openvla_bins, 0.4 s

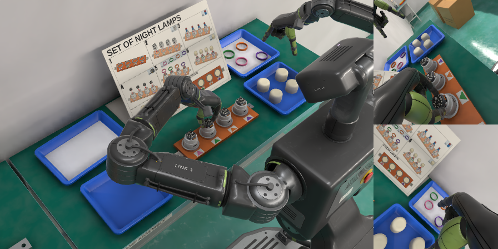R 309 -264 1492, 0 67 74, -78 -46 42, 72, tips 15 -12 123, 15 106 124, 6 43 74, -10 40 66, -21 39 60. L 67 -10 1398, 0 67 74, -77 47 -43, 13, tips 15 -27 124, 15 -67 125, 7 -45 63, -10 -42 56, -22 -41 51. Base. Camera 1106, 0 -67 -75

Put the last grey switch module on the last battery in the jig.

126 128 130 128 127 127 182 128 132 128 128 124 128 128 128 128 128 128 128 128 128 128 128 129 128 128 128 128 0 128 129 128 128 126 128 128 128 128 128 128 128 128 128 128 128 128 128
